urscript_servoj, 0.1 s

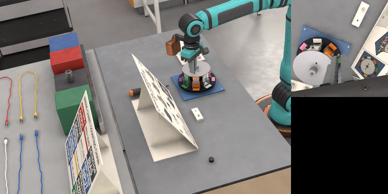R joints -24 -3 96 0 87 61, 582 233 1028, 0 1 -100, 61 79 1, 8. Camera 632 1679 2041, 10 -78 -62, -99 -3 -12
servoj([-0.4171, -0.0460, 1.6669, 0.0068, 1.5149, 1.0733])
rq_move(237)

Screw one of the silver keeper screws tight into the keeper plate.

servoj([-0.3063, -0.0915, 1.7117, -0.0050, 1.5180, 0.9493])
rq_move(254)
